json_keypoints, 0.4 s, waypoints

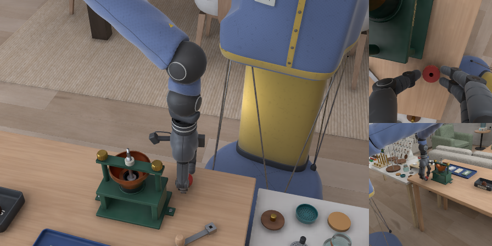R 632 -94 41, -1 0 -100, -94 -33 1, 43, tips 0 -34 176, 15 32 178, -15 32 178. Camera 1332 227 925, -68 -31 -67, -41 91 0
{"arm": {"points": [632.4, -94.5, 161.1, 661.5, -84.1, 40.9, 601.7, -104.9, 41.3], "thumb": [0.0, -33.6, 176.5], "index": [15.2, 32.1, 177.7], "middle": [-15.2, 32.3, 178.0]}}

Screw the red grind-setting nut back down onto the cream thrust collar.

{"arm": {"points": [632.8, -94.4, 156.4, 658.9, -85.1, 36.3, 605.7, -103.6, 36.5], "thumb": [0.0, -29.1, 176.5], "index": [15.2, 28.6, 177.7], "middle": [-15.2, 27.8, 178.0]}}
